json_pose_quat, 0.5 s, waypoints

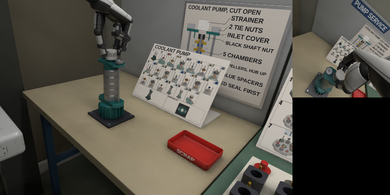R 532 -80 285, 0 0 -100, 100 -1 0, 34, tips 21 36 177, 34 91 179, 8 92 178, -14 61 79, -31 59 72. Base. Camera 46 -711 457, 68 61 -41, 69 -72 7
{"arm": {"position": [0.532, -0.080, 0.285], "rotation": [0.002, 0.710, 0.704, 0.000], "gripper": 0.034, "thumb": [0.021, 0.036, 0.177], "index": [0.034, 0.091, 0.179], "middle": [0.008, 0.092, 0.178], "ring": [-0.014, 0.061, 0.079], "little": [-0.031, 0.059, 0.072]}, "base": [0.000, 0.000, 0.000]}

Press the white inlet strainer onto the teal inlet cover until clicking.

{"arm": {"position": [0.532, -0.081, 0.273], "gripper": 0.020, "thumb": [0.024, 0.068, 0.167], "index": [0.031, 0.072, 0.173], "middle": [0.008, 0.078, 0.172]}}
